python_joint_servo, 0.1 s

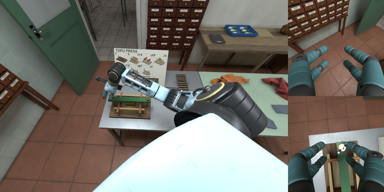R joints 25 23 -25 93 38 -82 77, 550 -157 196, 33 27 -91, 64 -77 0, 45, tips 19 -31 131, 19 30 131, -19 30 131, -19 -30 131. L joints -10 44 32 127 44 -76 103, 489 450 400, 78 11 -61, 14 -99 0, 34, tips 19 25 131, 19 -25 131, -19 -25 131, -19 25 131. Torso joints 869. Base. Head -42 55. Camera 106 -48 758, 42 -38 -82, -67 -74 0
right.servo_j([0.434, 0.406, -0.442, 1.631, 0.658, -1.423, 1.335])
right.gripper.move(0.045)
right.move_thumb(0.019, -0.031, 0.131)
right.move_index(0.019, 0.030, 0.131)
right.move_middle(-0.019, 0.030, 0.131)
right.move_ring(-0.019, -0.030, 0.131)
left.servo_j([-0.178, 0.760, 0.557, 2.215, 0.763, -1.322, 1.801])
left.gripper.move(0.034)
left.move_thumb(0.019, 0.025, 0.131)
left.move_index(0.019, -0.025, 0.131)
left.move_middle(-0.019, -0.025, 0.131)
left.move_ring(-0.019, 0.025, 0.131)
torso.move(0.869)
base.move(0.000, 0.000, 0.000)
head.move(-0.737, 0.965)

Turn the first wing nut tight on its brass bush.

right.servo_j([0.378, 0.446, -0.412, 1.644, 0.767, -1.328, 1.156])
right.gripper.move(0.046)
right.move_thumb(0.018, -0.031, 0.131)
right.move_index(0.019, 0.031, 0.131)
right.move_middle(-0.019, 0.031, 0.131)
right.move_ring(-0.019, -0.031, 0.131)
left.servo_j([-0.177, 0.761, 0.555, 2.213, 0.761, -1.321, 1.801])
left.move_index(0.019, -0.026, 0.131)
left.move_middle(-0.019, -0.026, 0.131)
left.move_ring(-0.019, 0.026, 0.131)
head.move(-0.736, 0.965)
